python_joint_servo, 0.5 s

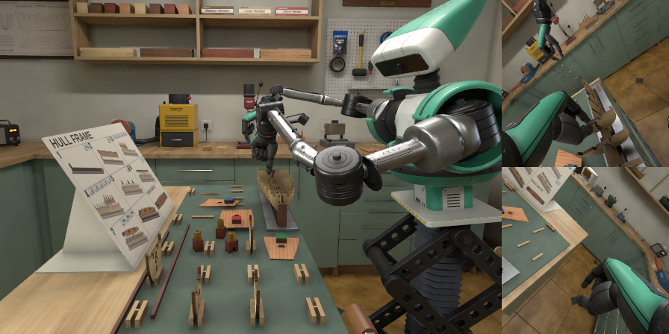R joints 126 78 -109 88 100 -63 -9, 547 -439 173, 0 0 -100, 96 28 0, 5, tips 15 33 124, 16 61 125, 6 43 74, -10 40 66, -22 39 60. L joints 75 17 -60 94 78 -73 -12, 468 -105 116, 0 -7 -100, -18 98 -7, 0, tips 15 -39 124, 16 -53 126, 7 -45 63, -10 -43 56, -22 -42 51. Torso joints 241. Base. Camera 442 970 335, 8 -98 -19, -100 -8 1
right.servo_j([2.208, 1.369, -1.911, 1.531, 1.753, -1.094, -0.151])
right.gripper.move(0.005)
right.move_thumb(0.015, 0.033, 0.124)
right.move_index(0.016, 0.061, 0.125)
right.move_middle(0.006, 0.043, 0.074)
right.move_ring(-0.010, 0.040, 0.066)
right.move_little(-0.022, 0.039, 0.060)
left.servo_j([1.315, 0.305, -1.047, 1.643, 1.367, -1.278, -0.208])
left.gripper.move(0.000)
left.move_thumb(0.015, -0.039, 0.124)
left.move_index(0.016, -0.053, 0.126)
left.move_middle(0.007, -0.045, 0.063)
left.move_ring(-0.010, -0.043, 0.056)
left.move_little(-0.022, -0.042, 0.051)
torso.move(0.241)
base.move(0.000, 0.000, 0.000)

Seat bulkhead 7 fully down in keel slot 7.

right.move_thumb(0.015, 0.032, 0.124)
right.move_index(0.015, 0.061, 0.125)
right.move_middle(0.006, 0.044, 0.074)
right.move_little(-0.021, 0.039, 0.060)
left.servo_j([1.280, 0.315, -1.063, 1.649, 1.344, -1.249, -0.223])
left.move_thumb(0.018, -0.051, 0.120)
left.move_index(0.018, -0.040, 0.121)
left.move_middle(0.007, -0.045, 0.062)
left.move_ring(-0.011, -0.043, 0.056)
